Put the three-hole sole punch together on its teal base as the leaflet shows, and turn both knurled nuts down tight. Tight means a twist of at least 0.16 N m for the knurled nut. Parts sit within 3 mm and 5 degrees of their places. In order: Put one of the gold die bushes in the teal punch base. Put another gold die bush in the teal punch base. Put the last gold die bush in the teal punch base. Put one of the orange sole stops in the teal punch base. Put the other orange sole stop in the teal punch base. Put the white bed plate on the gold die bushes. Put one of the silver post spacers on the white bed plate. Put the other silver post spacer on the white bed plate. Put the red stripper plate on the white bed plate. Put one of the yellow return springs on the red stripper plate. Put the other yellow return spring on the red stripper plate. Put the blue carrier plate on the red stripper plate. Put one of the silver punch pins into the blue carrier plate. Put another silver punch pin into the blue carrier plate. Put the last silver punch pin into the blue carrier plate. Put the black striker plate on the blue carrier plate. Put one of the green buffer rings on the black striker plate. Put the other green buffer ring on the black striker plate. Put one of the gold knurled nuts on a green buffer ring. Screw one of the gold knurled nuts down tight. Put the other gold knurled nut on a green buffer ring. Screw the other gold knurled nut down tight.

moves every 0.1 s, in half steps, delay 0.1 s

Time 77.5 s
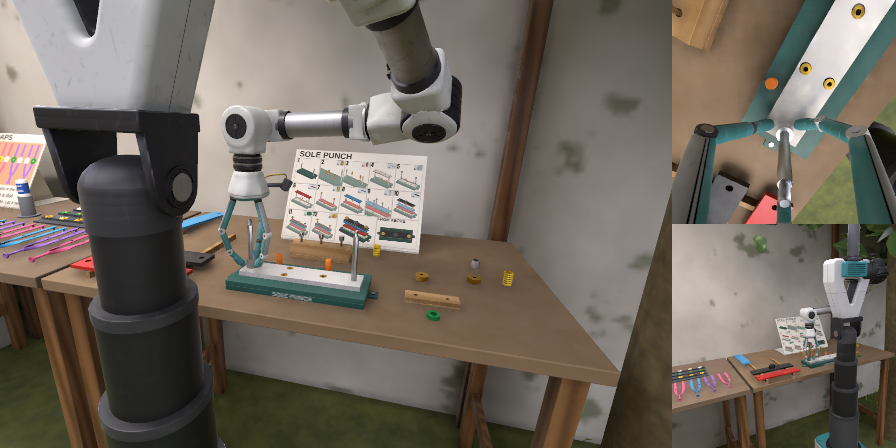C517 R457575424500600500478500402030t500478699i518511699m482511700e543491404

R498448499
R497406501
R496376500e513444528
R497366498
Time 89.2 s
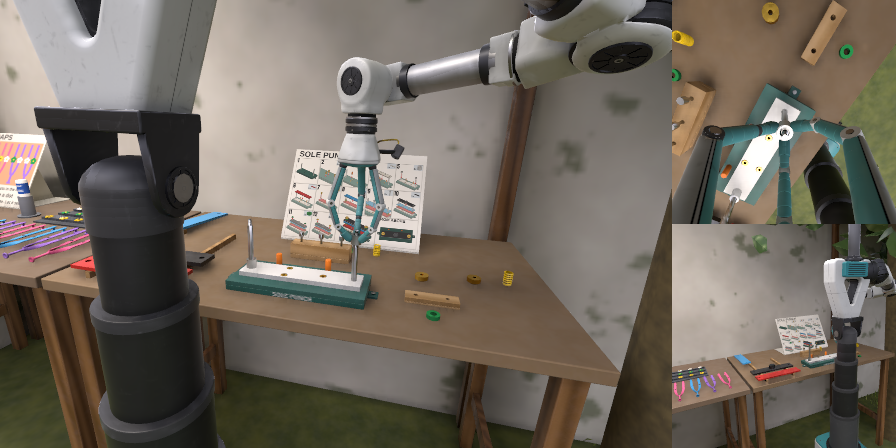C517 R514556411500600500478500403015t500486699i514508699m489507699e583466359

R497582498e493526500
R498580499e493524500
R498568499e493522500
R498554499t500507498i490494496m509494496e495518497
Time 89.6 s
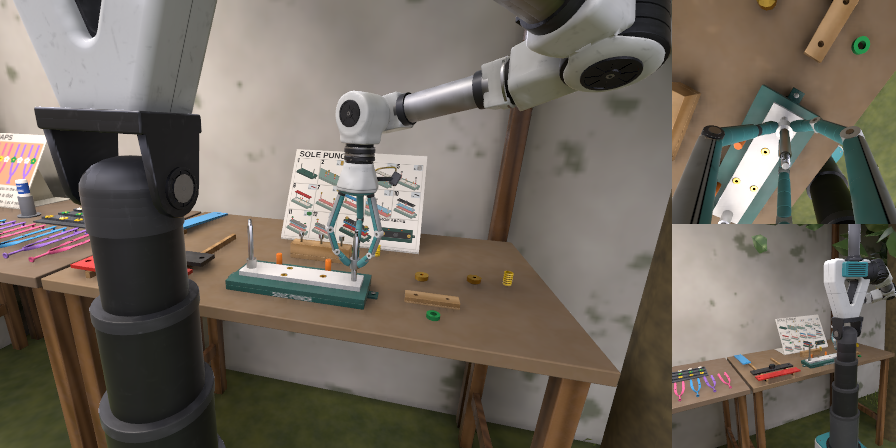C517 R514569411500600499477499403016t500486699i514508699m489507699e582471360

R497532498t500502499i497498499m503498499e498510496
Rt500499500i501500500m499500500
Rt500499500i501501500m499501500
Rt500499500i501501500m499501500
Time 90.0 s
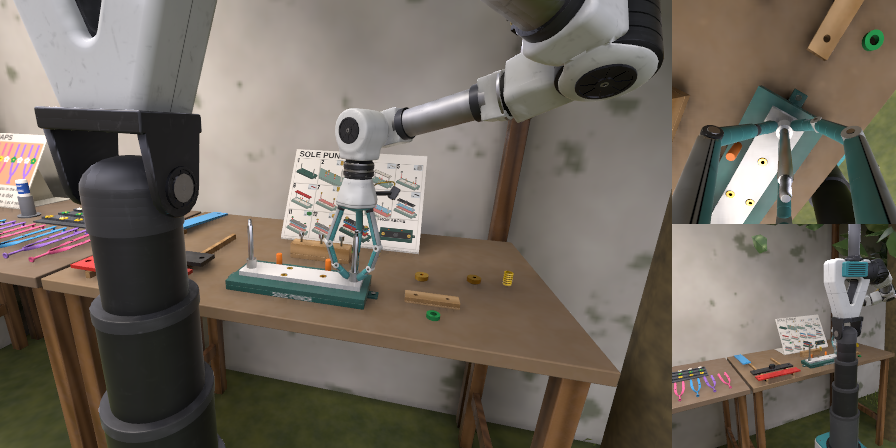C517 R514575411500600500478500403019t500484699i515508699m488507699e581474361

R498498499t500498500i502501500m498501500
Rt500495500i504502500m495503500
Ri503502500m495503500
Ri501501500
hold
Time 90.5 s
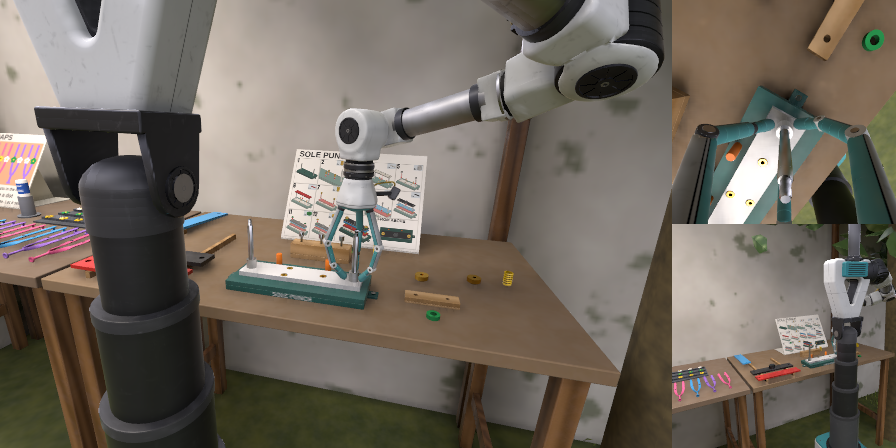C517 R514575411500600500478500403029t500479700i519511700m483510699e581474361

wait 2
R498474499
R498446499
R498404499
R495376497
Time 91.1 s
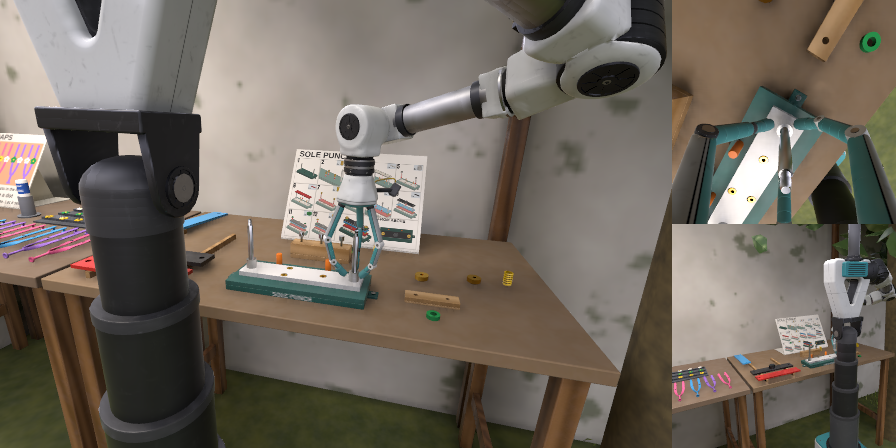C517 R514572411500600500477500403030t500479700i519511700m482511699e581473360

R496368500
R490378501500498500500t500497500i502501500m497501500
R464406508498492499500t500492500i507504500m492504500e499474531
R430434519498482499500t500487500i512507500m488507500e482494572
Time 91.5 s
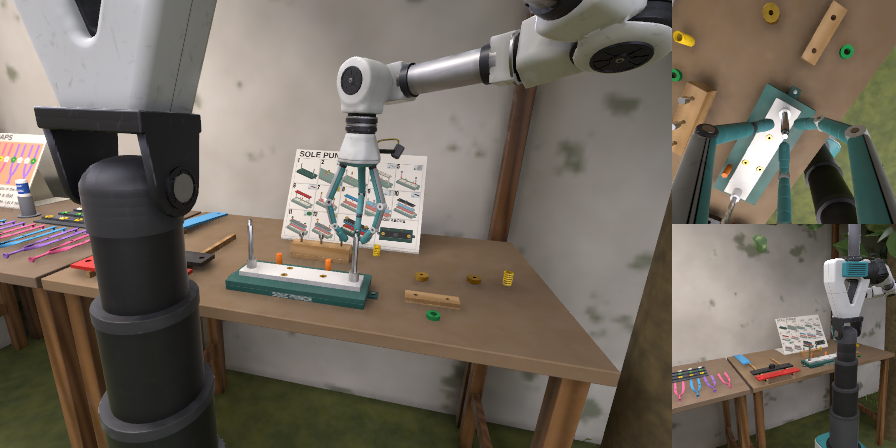C517 R514552411500600500478500403031t500478700i519511700m481511699e584466359

R395466530498462499500t500484500i514508500m486508500
R372490539498442499500t500484500i515509500m486508500
R361508542500418500500t500484500i515509500m485509500
R359518542500400500500t500484500i515509500m485509500
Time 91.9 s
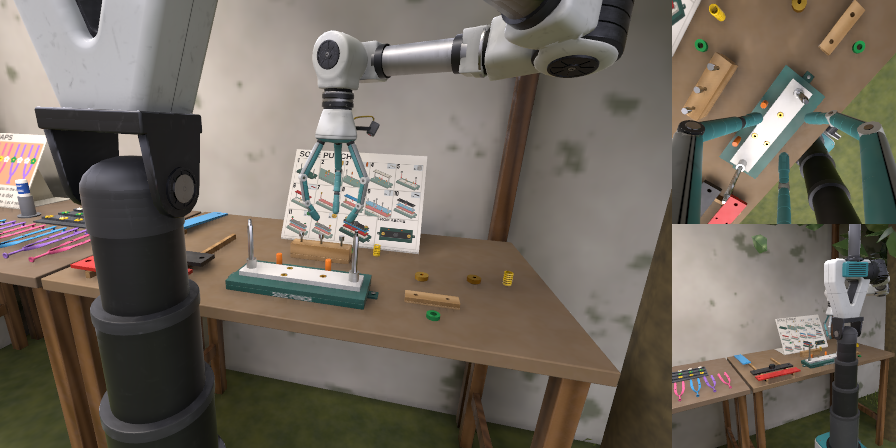C517 R500544416500600500496500400069t500459700i535520700m465520700e578467376

R358524539500388500500t500487500i512507500m488507500
R359526538500382500500e397516619
R358526532502380501500
R358526528502380501500
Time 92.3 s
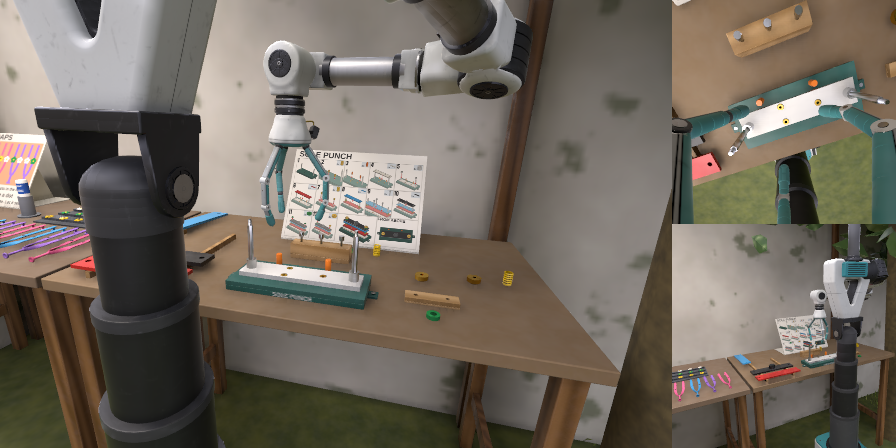C517 R477548423501600499554499416105t500441700i551530700m449529700e561473399

R356526521502380501500
R356526517500380500500
R355526511499380502500
R355526507499380502500
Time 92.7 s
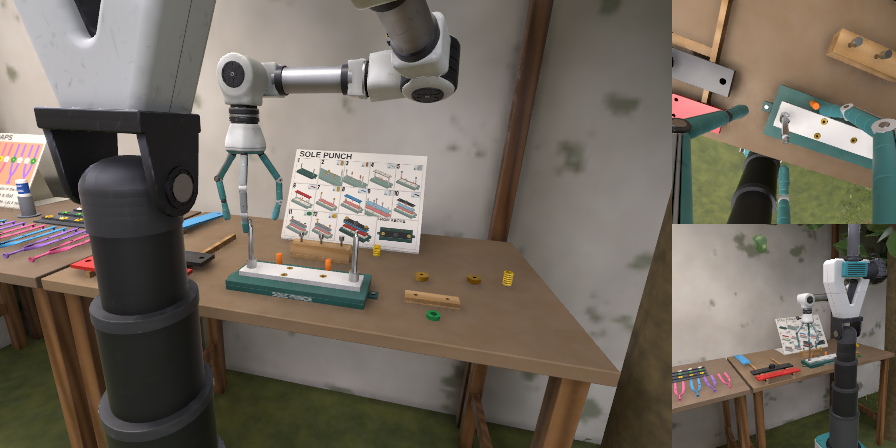C517 R453552427501600500595499470106t500441700i552530700m449530700e540474416

R355526499501380503500
R354526494501380503500
R354528490502380501500
R356528488502382501500
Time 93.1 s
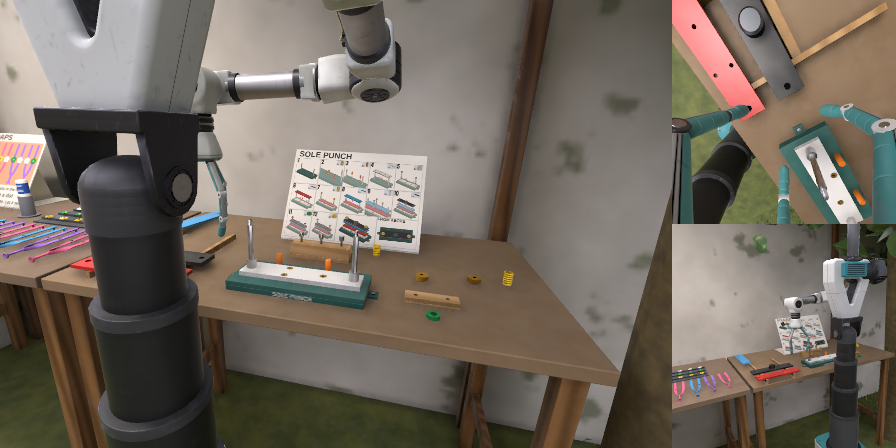C517 R426558428501600499589500546106t500441700i552530700m449530700e510474427

R357532486502388501500
R359538486501398503500
R371546486501416503500
R391552489501436503500
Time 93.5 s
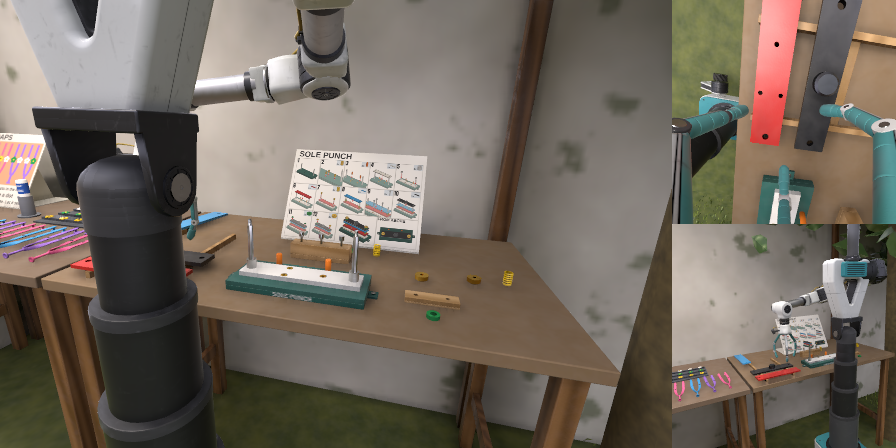C517 R402564426501600500544500590106t500441700i552530700m449530700e486475428

R424552492502460501500
R457548493
R483534496502492501500
hold
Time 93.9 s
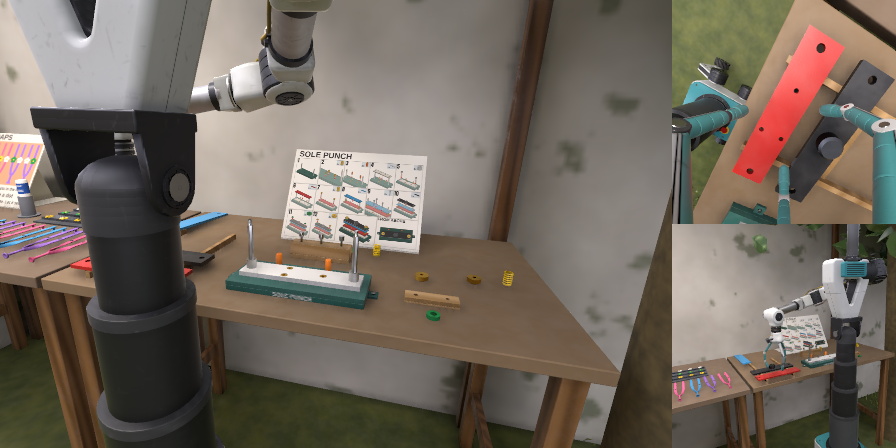C517 R390572425501600500523500597106t500440700i552530700m449530700e476477426

R498504499
hold
hold
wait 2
R501498498
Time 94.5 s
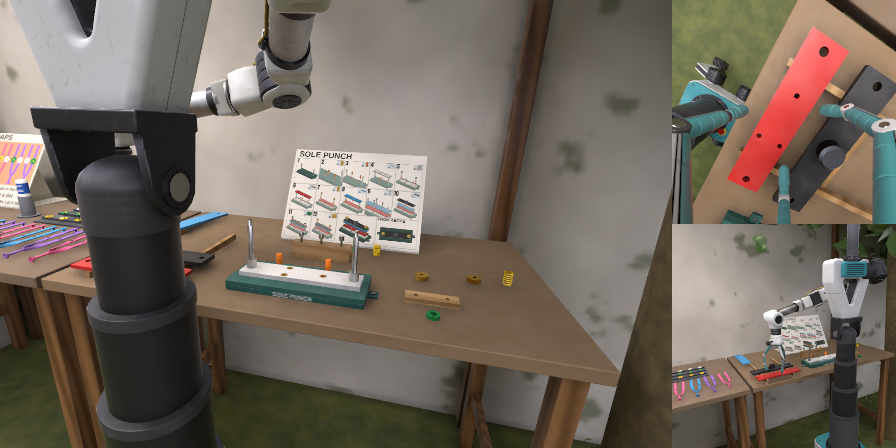C517 R390574425500600500522500598106t500440700i552530700m449530700e476479425

R504498498
hold
hold
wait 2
R498514499
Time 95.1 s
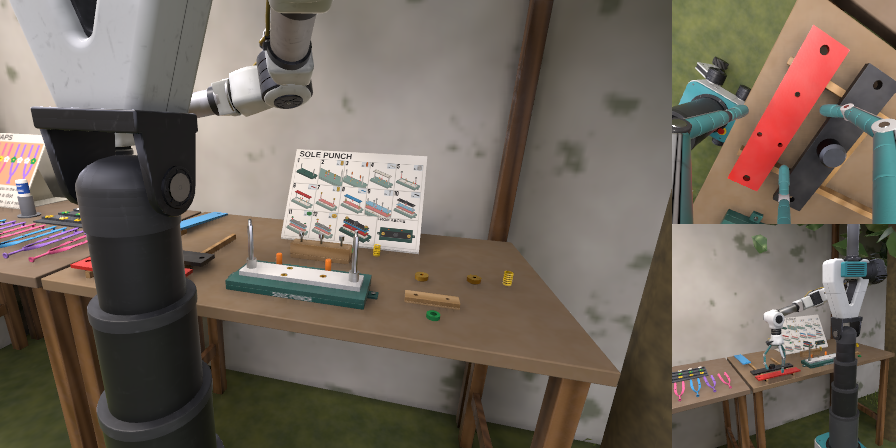C517 R390574425500600500522500598106t500440700i552530700m449530700e476479425

R498530499
R498542499
R499540497
R499526497
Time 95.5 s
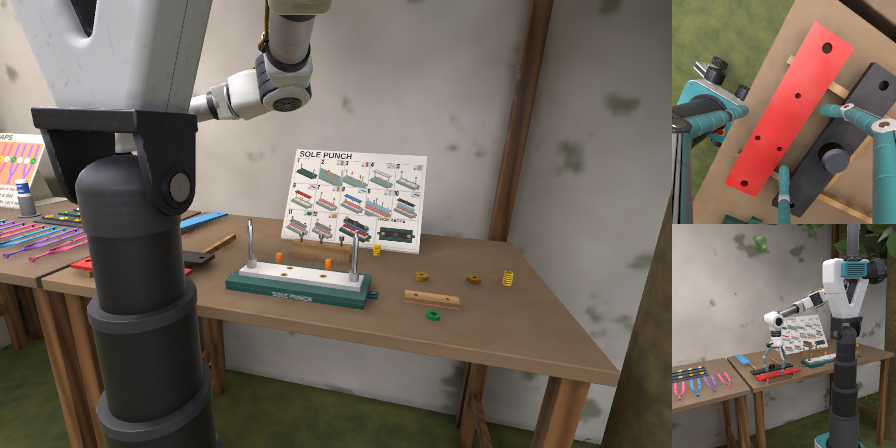C517 R390578425500600500522500598106t500441700i552530700m449530700e475481425

hold
hold
Rt500502500i498499500m502499500
Rt500505500i496498500m504498500
